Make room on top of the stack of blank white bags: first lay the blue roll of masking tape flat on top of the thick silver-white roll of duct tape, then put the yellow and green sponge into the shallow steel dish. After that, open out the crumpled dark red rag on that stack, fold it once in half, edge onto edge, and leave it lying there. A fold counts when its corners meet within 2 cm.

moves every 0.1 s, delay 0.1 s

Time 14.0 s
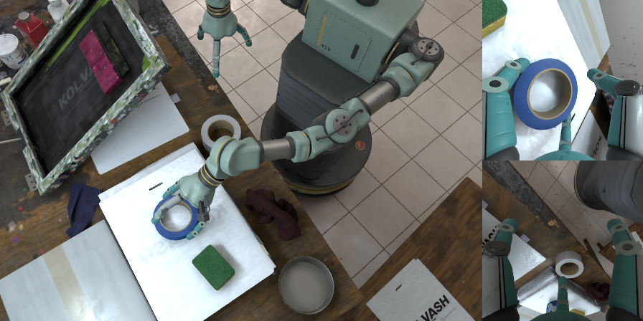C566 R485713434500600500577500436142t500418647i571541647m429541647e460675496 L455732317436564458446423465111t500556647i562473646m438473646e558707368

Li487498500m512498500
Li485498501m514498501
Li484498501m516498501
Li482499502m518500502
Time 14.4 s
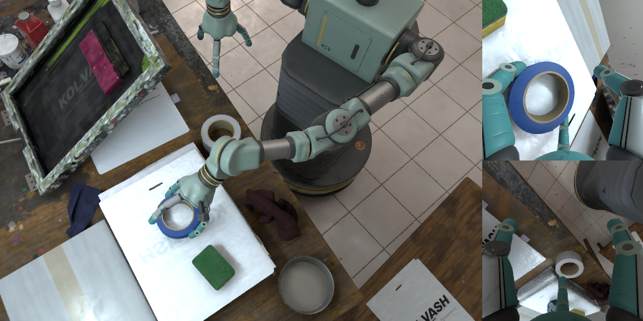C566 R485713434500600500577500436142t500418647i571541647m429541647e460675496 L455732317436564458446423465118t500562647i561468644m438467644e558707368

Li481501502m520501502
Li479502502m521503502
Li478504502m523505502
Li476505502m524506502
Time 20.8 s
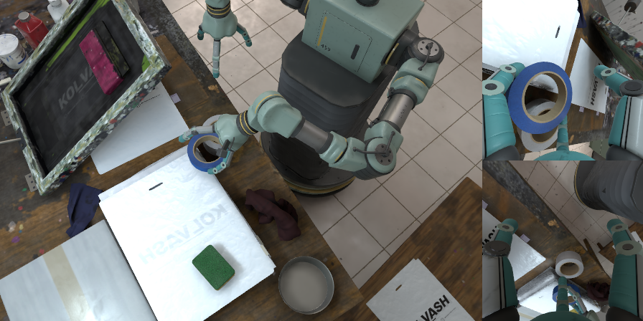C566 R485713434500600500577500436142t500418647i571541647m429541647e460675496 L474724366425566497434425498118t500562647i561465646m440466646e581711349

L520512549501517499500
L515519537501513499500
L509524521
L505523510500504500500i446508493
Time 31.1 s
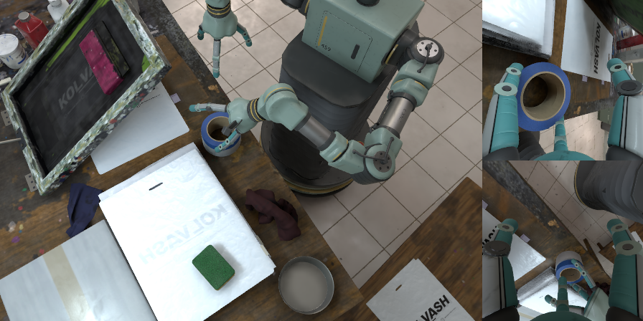C566 R485713434500600500577500436142t500418647i571541647m429541647e460675496 L480733386428567515434426514138t500582647i562459651m439456650e582718348

L501505501i478496501m521499502
Li480496501m520500502
Li482495501m518500502
Li484495500m516501502
L501505501i485495500m514501502
Li487495500m513501501
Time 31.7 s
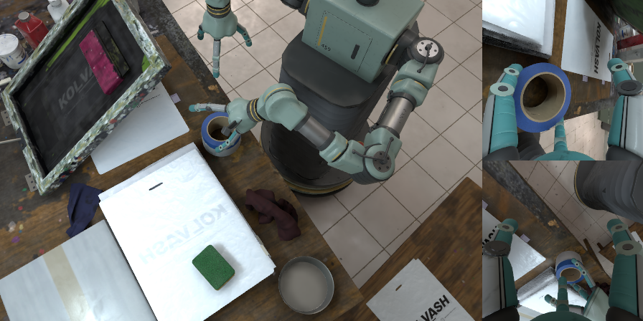C566 R485713434500600500577500436142t500418647i571541647m429541647e460675496 L480733386428568515434426514139t500582646i561457649m438456649e582718348

Li488496501m511500501
Li490497501m511498501
Li492499501m509497501
Li493500501m507497501
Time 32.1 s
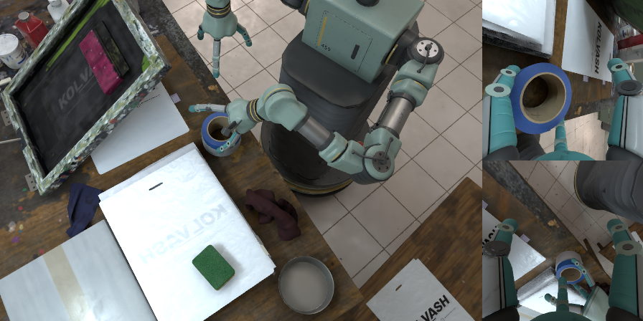C566 R485713434500600500577500436142t500418647i571541647m429541647e460675496 L480734386428568515434426514140t500582646i562454648m438457648e582718348

Li495500501m506497501
Li504498499m497499500
Li508495497m492497497
Li511494495m489496496
Li510496495m489496495
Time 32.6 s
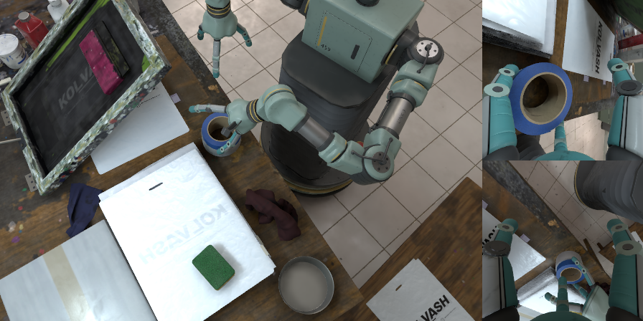C566 R485713434500600500577500436142t500418647i571541647m429541647e460675496 L480735386428568515434427514142t500582646i565452647m435455648e582719348

Li508501497m490498496
Li505504499m494501498
Li503505500m497503499
Li502503500
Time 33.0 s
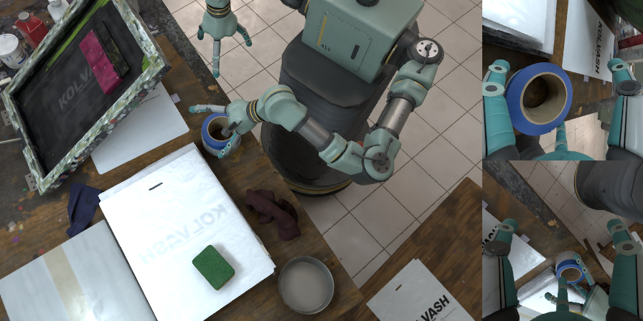C566 R485713434500600500577500436142t500418647i571541647m429541647e460675496 L480735386428568515434426514142t500582646i576451643m423452643e582719348

Li501502500
Li501501500
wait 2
L502489500
L502479500
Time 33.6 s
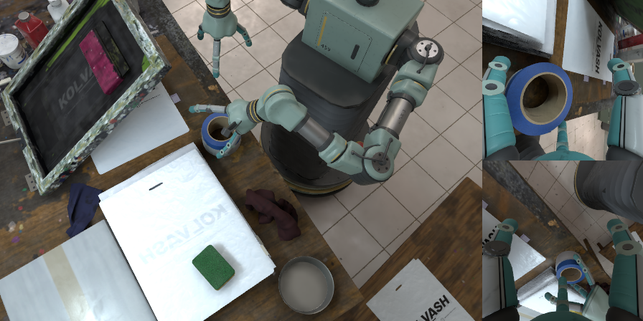C566 R485713434500600500577500436142t500418647i571541647m429541647e460675496 L480735386428568515434426514142t500582646i578455643m422454643e582719348

L502463497500499500500
L502455492500498500500
L503460474500492501500
L504474455500487502500
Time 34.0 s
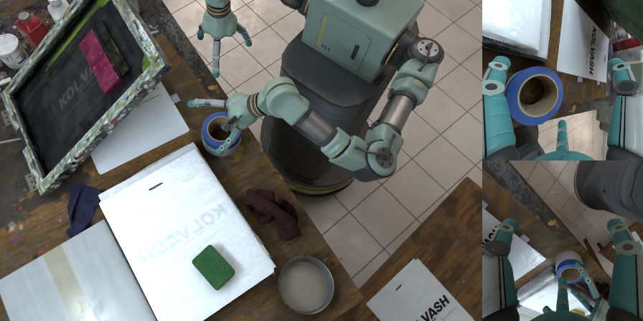C566 R485713434500600500577500436142t500418647i571541647m429541647e460675496 L480724384428568514434426513142t500582646i578455643m422454643e581713348

L505488439500482502500
L505495431499480503500
L505498429499479503500
L505500430499479503500
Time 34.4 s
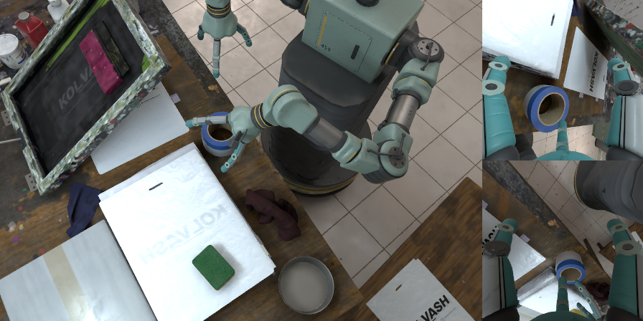C566 R485713434500600500577500436142t500418647i571541647m429541647e460675496 L481720365425566500434425501142t500582646i578455643m422454643e586708346

L505500430499479503500
L505500430499479502500
L505499430499478502500
L505499430499478503500
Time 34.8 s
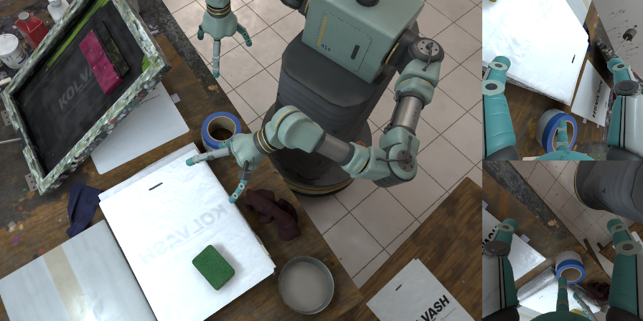C566 R485713434500600500577500436142t500418647i571541647m429541647e460675496 L483720342425564482437423487142t500582646i578455643m422454643e591709344

L504499430499478503500
L504500430499479503500
L504500430499479503500
L504499431499479503500
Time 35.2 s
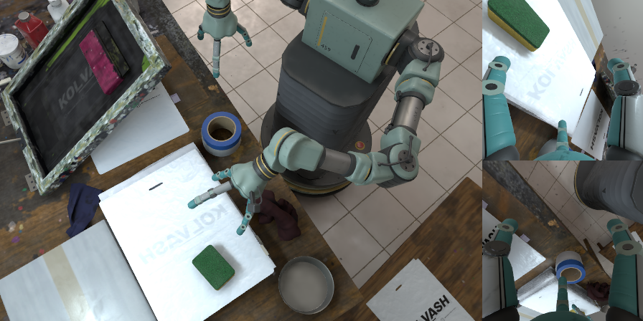C566 R485713434500600500577500436142t500418647i571541647m429541647e460675496 L484720319430562464444421473142t500582646i578455643m422454643e592708343

L504499433499480503500
L504499437499481502500
L503499449499484502500
L503499463499488501500e482493511
